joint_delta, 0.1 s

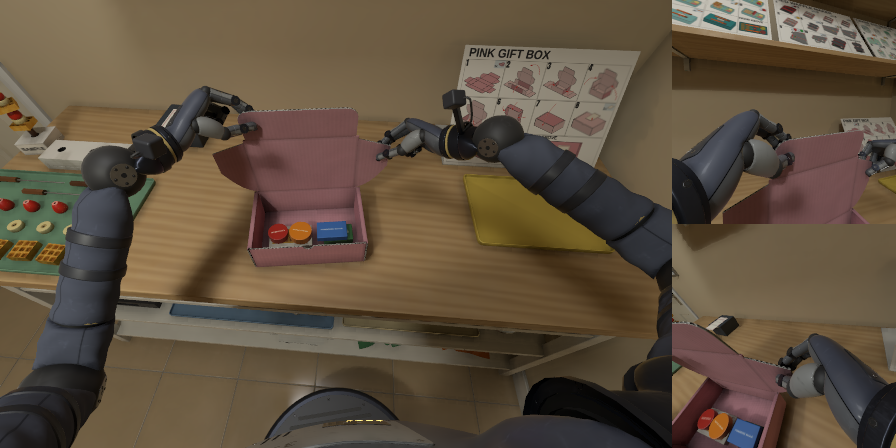R joints 43 56 -47 104 72 -38 58, 589 -172 183, 7 77 -64, 100 -9 -1, 0, tips 15 44 123, 23 55 125, 6 57 124, -10 43 56, -22 41 51. L joints 27 24 -14 109 62 -43 17, 597 79 283, 31 -81 -51, -80 7 -60, 0, tips 17 -38 124, 25 -54 125, 6 -48 124, -10 -43 56, -22 -41 51. Torso joints 720. Base. Head -8 54. Camera 123 -10 602, 58 -8 -81, -14 -99 0

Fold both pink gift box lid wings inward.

R501500500499501500499500t503525488i498486494m499489495r500500500l500500500 L456512494497613606334500t499474488i496514494m499512492r500500500l500500500 B500500500
